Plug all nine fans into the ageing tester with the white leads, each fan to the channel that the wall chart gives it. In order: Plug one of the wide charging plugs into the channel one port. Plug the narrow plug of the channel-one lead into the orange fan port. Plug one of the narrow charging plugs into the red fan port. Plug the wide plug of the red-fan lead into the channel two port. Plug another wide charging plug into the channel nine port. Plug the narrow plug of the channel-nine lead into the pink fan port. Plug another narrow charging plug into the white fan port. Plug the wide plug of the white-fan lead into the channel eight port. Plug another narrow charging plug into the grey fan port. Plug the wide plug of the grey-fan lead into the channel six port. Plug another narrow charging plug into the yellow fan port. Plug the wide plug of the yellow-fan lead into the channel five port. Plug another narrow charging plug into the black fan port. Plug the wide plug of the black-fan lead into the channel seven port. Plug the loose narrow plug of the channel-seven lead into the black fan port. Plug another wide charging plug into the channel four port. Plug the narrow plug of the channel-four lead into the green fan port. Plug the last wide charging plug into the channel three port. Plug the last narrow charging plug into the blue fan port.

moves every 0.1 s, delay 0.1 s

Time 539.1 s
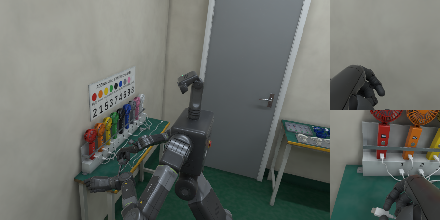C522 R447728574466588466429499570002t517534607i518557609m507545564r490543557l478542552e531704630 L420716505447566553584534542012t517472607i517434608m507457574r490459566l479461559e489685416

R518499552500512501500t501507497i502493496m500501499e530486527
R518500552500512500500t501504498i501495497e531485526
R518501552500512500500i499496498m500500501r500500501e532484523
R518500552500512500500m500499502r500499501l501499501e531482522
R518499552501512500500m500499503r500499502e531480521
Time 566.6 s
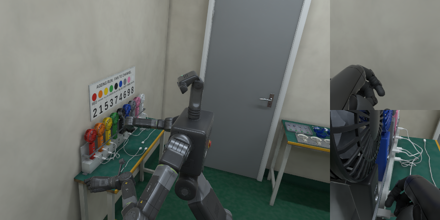C522 R434733686450584521543504590011t517528607i517564608m507544567r490541560l478541553e525690641 L420716506447566553584534542012t517472607i517434608m507457574r490459566l479461559e489685416

R504498499501498501500m500500505r500500504l501499505
R510495497502496502500i500499500m500499504r500501503l501499504
R519492495503494502500r500500502l500500502 L502500502499501500500
R525489493504491503500r500500502l500500501 L504500506498503499500
R529489491503488502500e546494520 L507502513496506497500
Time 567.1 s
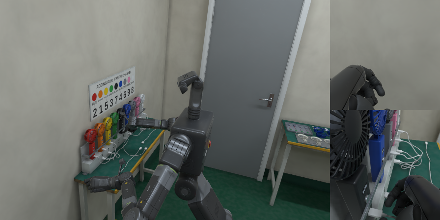C522 R439731684447582520538501593009t517530606i518564608m507543574r490541565l478539559e532691643 L420717506448567553585534540012t517472607i517434608m507457574r490459566l479461559e489685416

R530489491501485500500e547486522 L510504521493510494500
R529490491500482498500 L513507528491513492500
R528490490499480497500 L514508531490514492500
R527490485500479498500 L515508533489515492500
R524490479501480499500 L515508533489515491500
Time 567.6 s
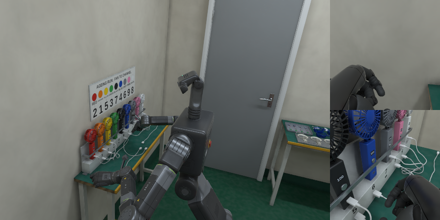C522 R453726679444582506510499600009t517530606i518564608m507543574r490541566l478539559e554684653 L427720519466579551594529519012t517472607i517434608m507457574r490459566l479461559e484687420

R519491468503482501500 L515508532489515491500e478505522
R512490456506484505500 L515508532490515491500e477503524
R507490447508485508500 L514508532490515492500e477503527
R504491444509486509500 L514508532489515492500
R502492442508486509500 L514508532489514492500
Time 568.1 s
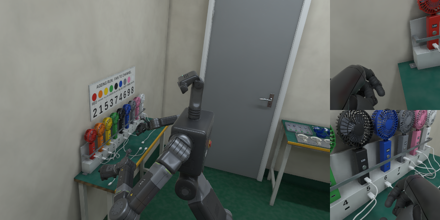C522 R461721659438579497481489597009t517530606i518564608m507543574r490541566l478539559e569676657 L436725535490591540598515489012t517472607i517434608m507457574r490459566l479461559e474690432

R501492443508486509500e504512493 L514507530490514492500
R501491444508487509500e502515492 L512506525492512493500
R502492445508487509500e501517491 L508504518494508495500
R502493454507489508500e501517491 L505503509496504497500
R501494466505492506500e500513492 L502500503
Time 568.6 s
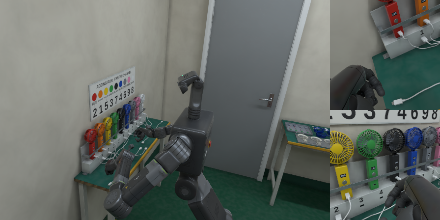C522 R461717631428569492462471588009t517530606i518564608m507543574r490541566l478539559e572682653 L442729547508596527595501469012t517472607i517434608m507457574r490459566l479461559e465692447

R500496480503496504500 L500499500500501499500
R500499491501498501500
R500500498500499500500
hold
hold
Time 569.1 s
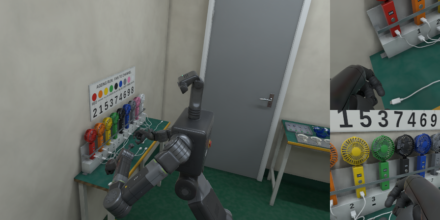C522 R461716624426566490459466585009t517530606i518564608m507543574r490541566l478539559e572686651 L442729548509596526595500468012t517472607i517434608m507457574r490459566l479461559e464692448

hold
hold
L500500499
hold
L499500499
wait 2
L500499499
hold
B500496500
B500489500
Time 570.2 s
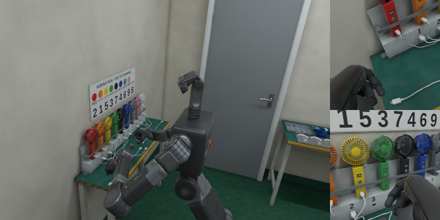C522 R461716624426566490459466585009t517530606i518564608m507543574r490541566l478539559e572686651 L442729547509596526595500468012t517472607i517434608m507457574r490459566l479461559e464691448

B500481500
B500474500
B500466500
B500460500
B500455500
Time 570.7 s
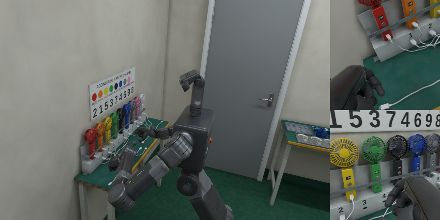C522 R465716634426566491459466585009t517530606i518564608m507543574r490541566l478539559e576686662 L446729558509596526595500468012t517472607i517434608m507457574r490459566l479461559e468692459

B500449500
B500444500
B500441500
B500439500
B500438500
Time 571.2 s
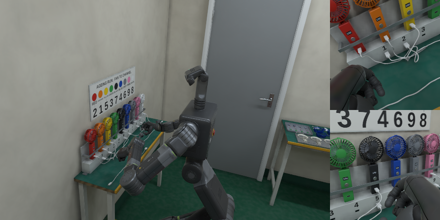C522 R474716661426566491459466585009t517530606i518564608m507543574r490541566l478539559e585686689 L455729585509596526595500468012t517472607i517434608m507457574r490459566l479461559e477691485

B500436500
B500437500
B500438500
B500441500
B500444500
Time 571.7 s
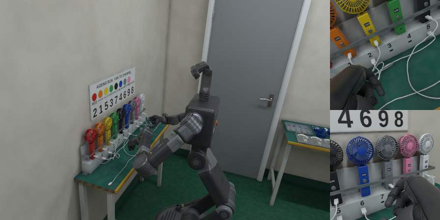C522 R485716694426566490459466585009t517530606i518564608m507543574r490541566l478539559e596686721 L466729618509596526595500468012t517472607i517434608m507457574r490459566l479461559e488692518

B500448500
B500454500
B500459499
B500466499
B500472500
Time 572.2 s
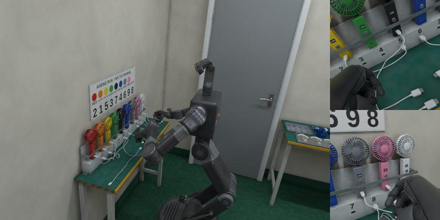C522 R494716720426566490459466585009t517530606i518564608m507543574r490541566l478539559e604686747 L475729644509596526595500468012t517472607i517434608m507457574r490459566l479461559e497691543

B500480501
B500487500
hold
hold
hold
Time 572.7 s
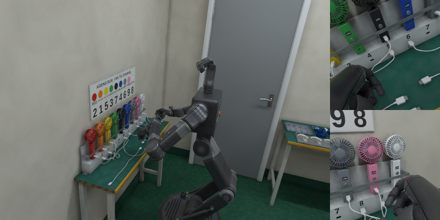C522 R497716729426566490459466585009t517530606i518564608m507543574r490541566l478539559e607686756 L478729653509596526595500468012t517472607i517434608m507457574r490459566l479461559e500691553

L500504500 B500500500
L501509502
L501519501
L500527500
L500532499
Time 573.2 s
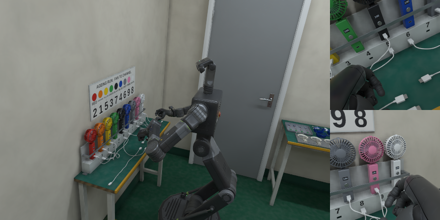C522 R497716729426566490459466585009t517530606i518564608m507543574r490541566l478539559e608686756 L478733653509596526595500468012t517472607i517434608m507457574r490459566l479461559e501693553

L501531499
L500524499
L500515499
L500507500
L501502500
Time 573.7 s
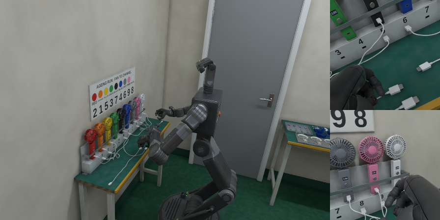C522 R497716729426566491459466585009t517530606i518564608m507543574r490541566l478539559e608686756 L478746653509596526595500468012t517472607i517434608m507457574r490459566l479461559e505698553

hold
hold
hold
L499505499e499499499
L498511499e501501500
L498516498e503503500
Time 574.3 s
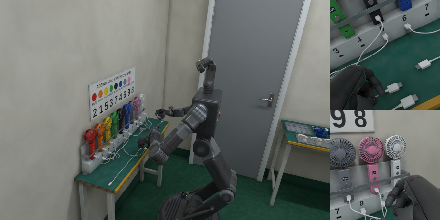C522 R497716729426566490459466585009t517530606i518564608m507543574r490541566l478539559e608686756 L478748653509596526595500468012t517472607i517434608m507457574r490459566l479461559e505698553

L499518499e505504500
L500517499e504504501
L500514500
L502509503500501500500
L503503508
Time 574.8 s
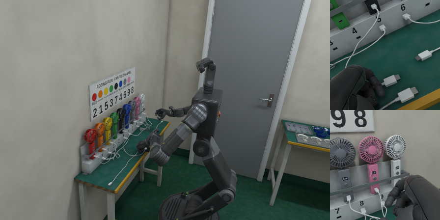C522 R497716729426566490459466585009t517530606i518564608m507543574r490541566l478539559e608686756 L478756653509596526595500468012t517472607i517434608m507457574r490459566l479461559e507700554

L503500510
L503500511
L504500511
L504500511
L503501509
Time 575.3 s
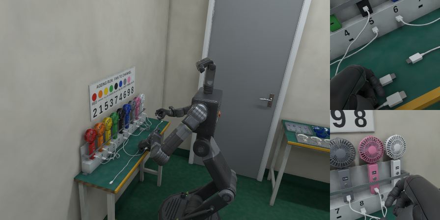C522 R497716729426566490459466585009t517530606i518564608m507543574r490541566l478539559e608686756 L480757658509596526594500467012t517472607i517434608m507457574r490459566l479461559e507702558

L502503505
L501503502
hold
L500502500500500500500
Li500500499
hold
Lt501496500i501504500
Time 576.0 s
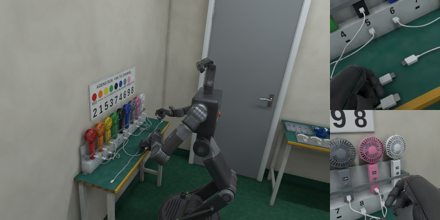C522 R497716729426566491459466585009t517530606i518564608m507543574r490541566l478539559e608686756 L480757660509596526594500467012t517472606i517434607m507457574r490459566l479461559e508703561

Lt501495501
Li500504501
Li500505500
Lt500498500i500505500
Lt500501500i500501500
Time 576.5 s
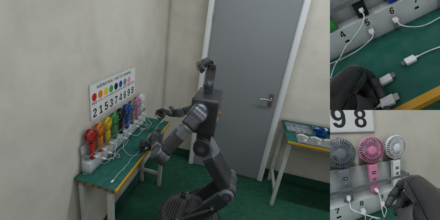C522 R497716729426566490459466585009t517530606i518564608m507543574r490541566l478539559e608686756 L480757661509596526594500467005t518468607i518439608m507457574r490459566l479461559e508703561

Lt500499499i500502499m500500499
Lt500496498i501504498m500500497r500500497l500500498
L500500499t500494497i501505497l501500497
L500495499m500500497r500500497
L500490499t500494498i501507497m500500497r500500497l501499497
L499484499t500497499i501505498m500500497
